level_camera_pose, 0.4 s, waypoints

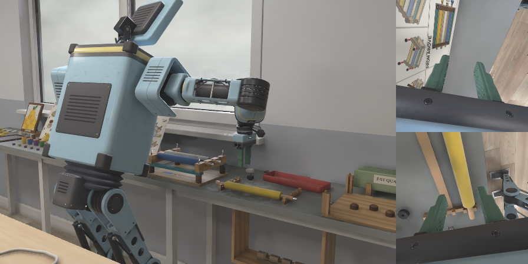R 191 381 1586, 0 100 0, -59 -1 -80, 48. L -361 342 2065, 0 100 0, -59 0 -81, 40. Base. Camera 1274, 0 16 99, 100 -1 0
R548595647500600500441499420048 L410585766500600500441500419040 B500500500

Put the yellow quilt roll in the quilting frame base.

R553611642500600499441499419048
